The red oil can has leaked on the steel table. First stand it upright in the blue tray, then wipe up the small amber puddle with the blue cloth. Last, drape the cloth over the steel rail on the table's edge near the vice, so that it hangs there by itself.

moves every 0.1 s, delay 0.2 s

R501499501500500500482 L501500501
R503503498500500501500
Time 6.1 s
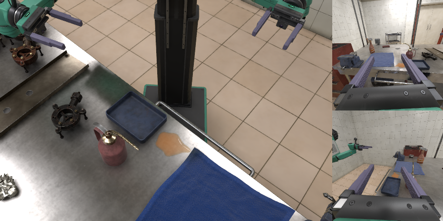C554 R432633410592507462461513409080e408643496 L567637407443507418418495556080e565654514

R507508495500501504500
R512516490501502507500
R518524484502502510500
R521529478503502513500
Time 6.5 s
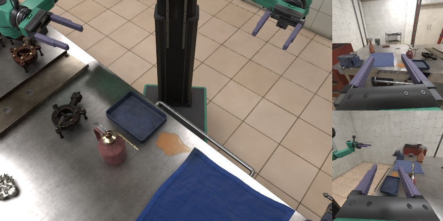C554 R434636408591511461460511409062e408643496 L567637407443507418418495556080e565654514

R521530473504503515500 L500499500
R518527469505504516500
R513523466505504516500
R507517464505504516500
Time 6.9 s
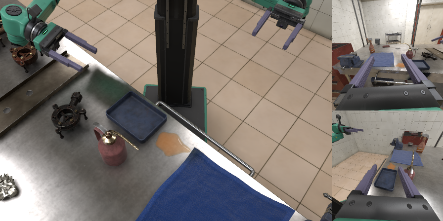C554 R443649397586530459455508411062e407642492 L567637407443507418418495556080e565654514

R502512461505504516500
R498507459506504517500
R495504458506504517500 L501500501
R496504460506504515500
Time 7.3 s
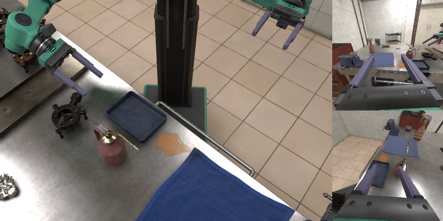C554 R446656379572556459449503414062e404635474 L567637406443507418418495556080e565654514

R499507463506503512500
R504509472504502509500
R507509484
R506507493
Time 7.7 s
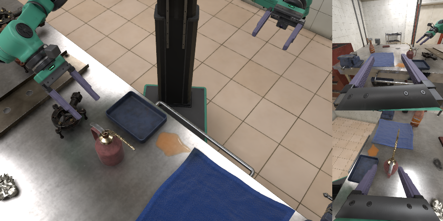C554 R445659364561570462446501416062e407632459 L567637406443507418418495556080e564654514

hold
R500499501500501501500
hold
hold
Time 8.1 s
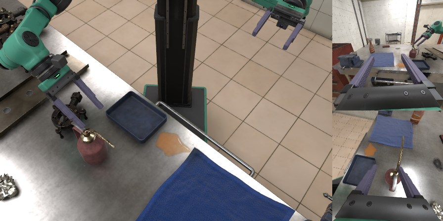C554 R447662361559572462446500416062e410631454 L567637407443507418418495556080e564654514

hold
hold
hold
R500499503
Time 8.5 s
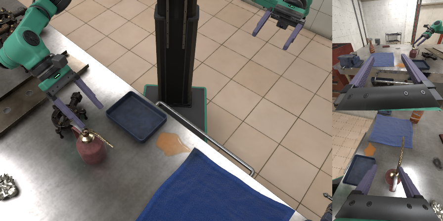C554 R447662360558572462445500416062e410631454 L567637406443507418418495556080e564654514

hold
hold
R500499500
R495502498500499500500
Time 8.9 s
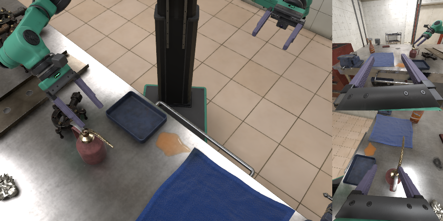C554 R447662361558572462445500416062e410631455 L567637406443507418418495556080e564654514

R488507497500497500500
R481513494500496500500
R479516491499496500500
R488516492499496500500
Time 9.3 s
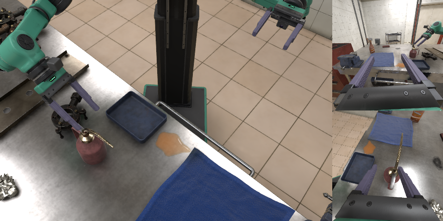C554 R443664360559572464448500415062e411631453 L567637407443507418418495556080e564654514

R498516493
R506514494
R510512494500500500500
R511512495
